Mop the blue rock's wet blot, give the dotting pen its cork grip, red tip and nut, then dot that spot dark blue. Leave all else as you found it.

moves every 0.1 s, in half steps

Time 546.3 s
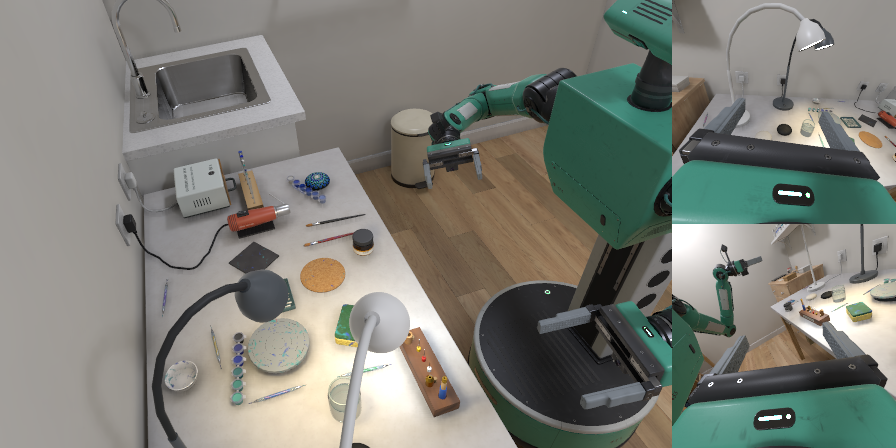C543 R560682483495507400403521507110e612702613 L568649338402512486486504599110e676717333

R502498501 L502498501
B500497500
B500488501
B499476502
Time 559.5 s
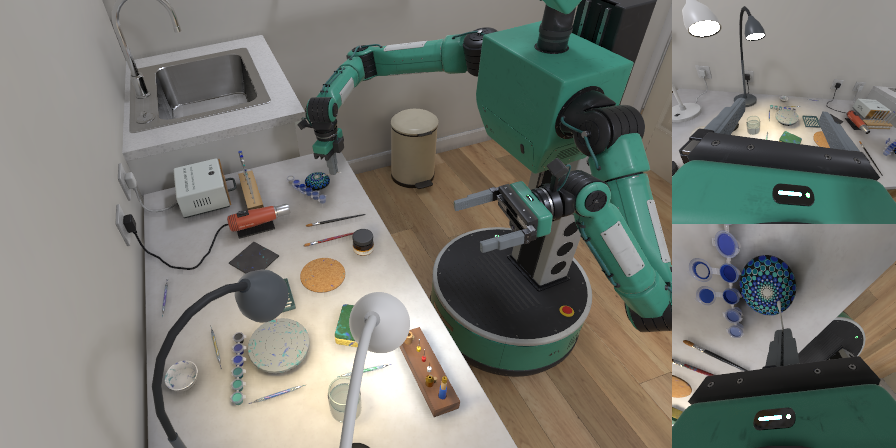C543 R482720553506600497545500589001e511672642 L550650408403512481481504598110e659717409

R507500510497500496500
R503500504
R500498496499500497500
R495498491499500497500
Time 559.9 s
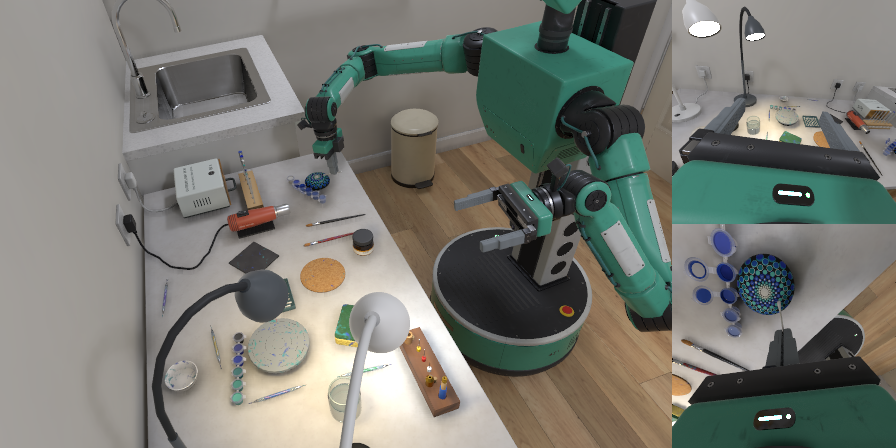C543 R482720553509600496545500589001e512673642 L550649408403512481481504598110e659717409

R495498491497500496500
R501500498497500496500
R506500507
R508500511499500497500
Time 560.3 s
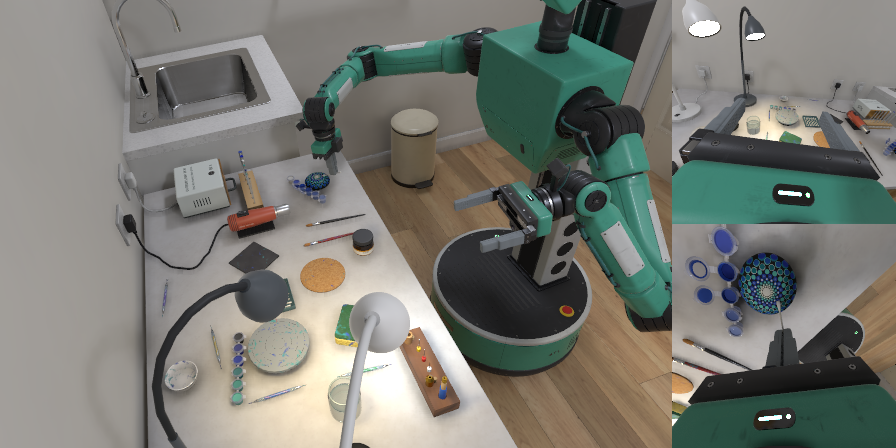C543 R482720553511599494545500589001e512673642 L550650408403512481481504598110e659717409

R508500511497500496500
R503500504497500496500
R498498495499500497500
R496498489499500497500
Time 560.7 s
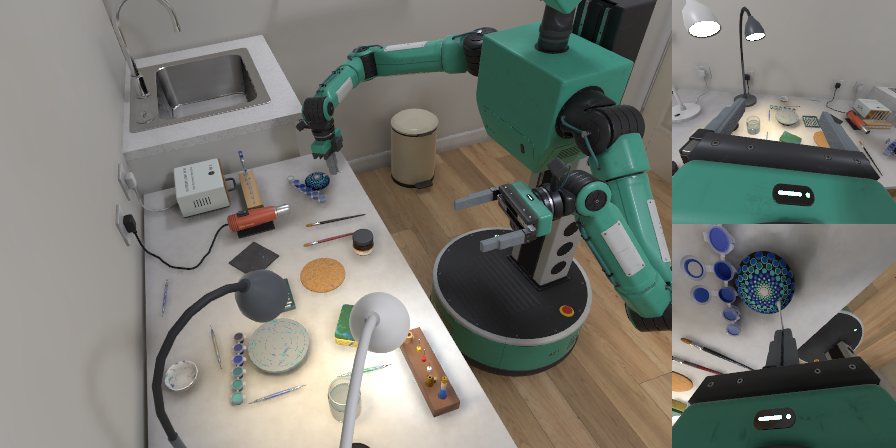C543 R482720553513599493545500589001e512673642 L550649409403512481481504598110e659717409

R497498492499500497500
R500498500497500496500
R506500507497500496500
R508500511
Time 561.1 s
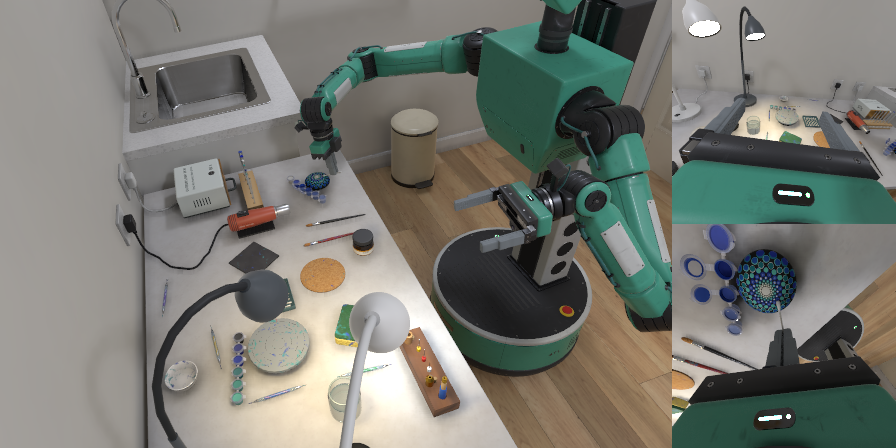C543 R482721553516598492545500589001e512674642 L550649408403512481481504598110e659717409

R507500510499500497500
R503498504499500497500
R498498495499500497500
R498498490497500496500e494496489
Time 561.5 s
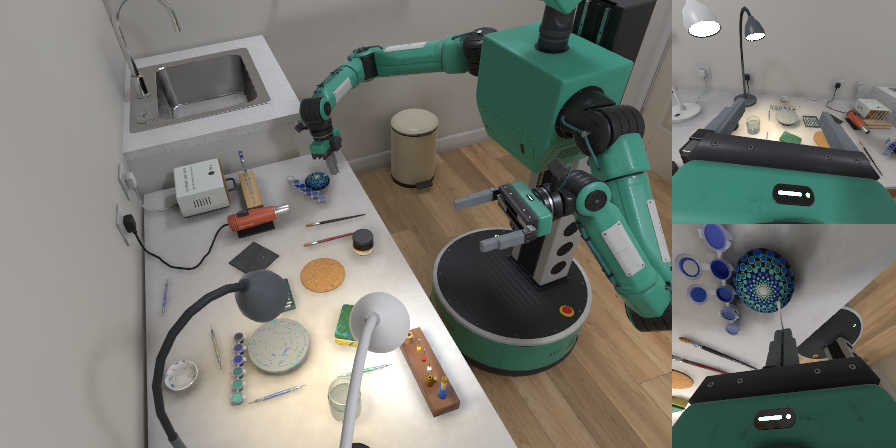C543 R482721553518598491545500589001e512674642 L550649408403512481481504598110e659717409

R498498490497500496500
R501498498497500496500
R504500506499500497500
R507502512499500497500
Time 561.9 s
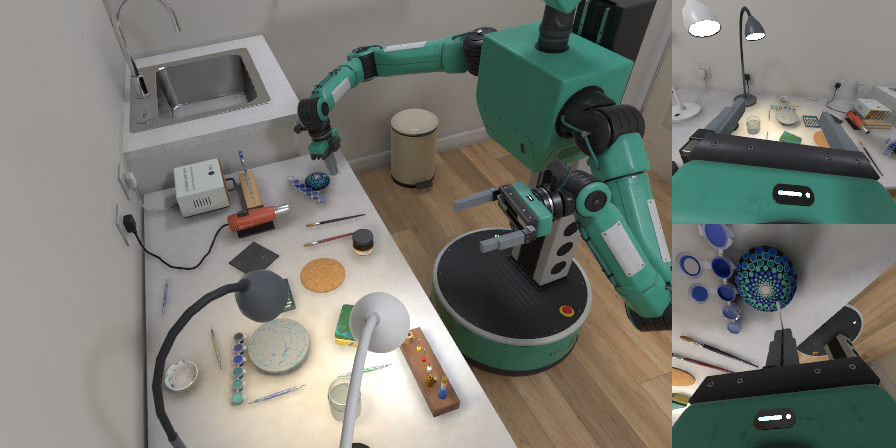C543 R482721553520597490545500589001e512674642 L550650408403512481481504598110e659717409

R507502512499500497500
R503500504497500496500
R498496495
R496496489499500497500
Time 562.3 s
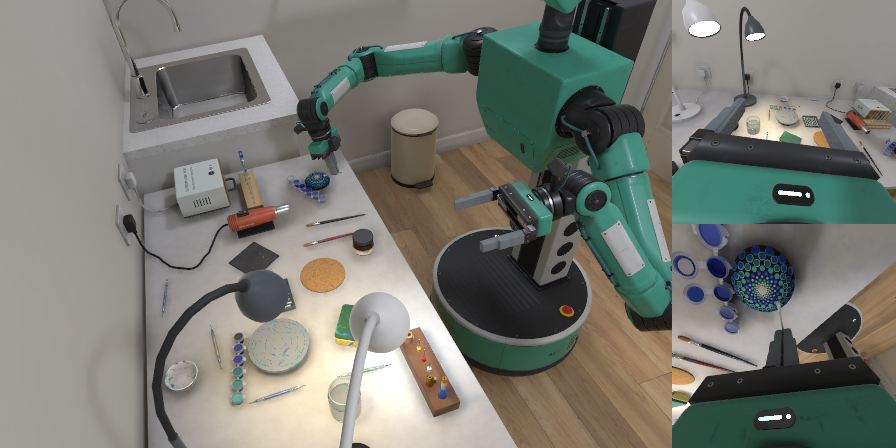C543 R482721553522597489545500589001e512674643 L550649409403512481481504598110e659717409

R497498492499500497500
R501498498497500496500
R506500507497500496500
R508502511
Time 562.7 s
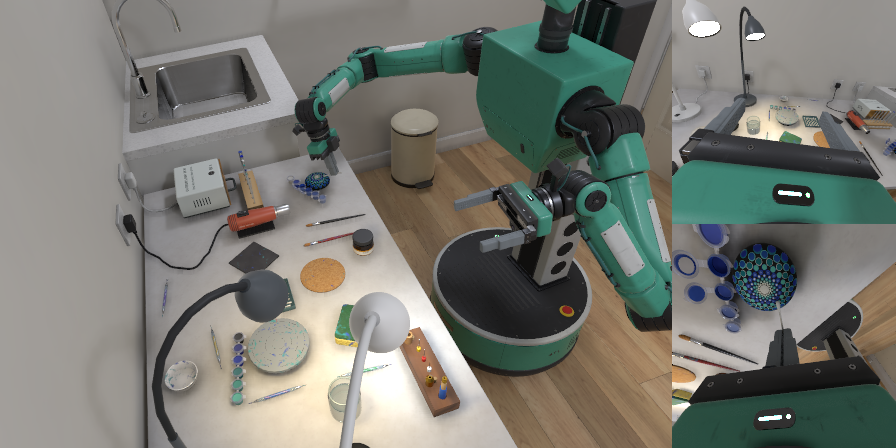C543 R483721553524596487545500589001e512674642 L550649408403512481481504598110e659717409

R508502511499500497500
R503500504499500497500
R497498496498500495500
R495498491
